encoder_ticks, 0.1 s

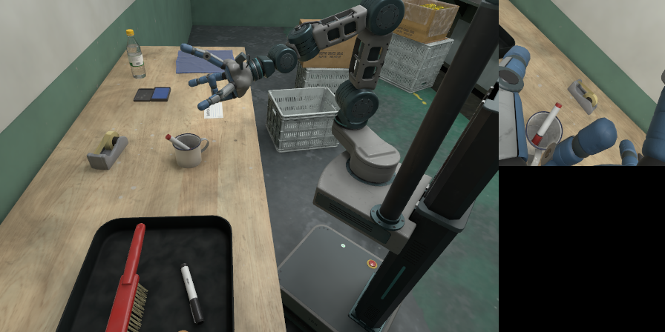R joints 32 -78 -6 128 -14 -14 90, 497 335 1119, 48 83 -29, 84 -53 -12, 160, tips 0 -93 157, 124 0 138, 0 93 157, 24 0 99. Torso joints 538. Camera -102 816 1507, 48 -58 -65, -75 -66 3
2409,1159,1975,3504,1894,1890,3070,160,0,-93,157,124,0,138,0,93,157,24,0,99,538

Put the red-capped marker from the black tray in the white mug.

done
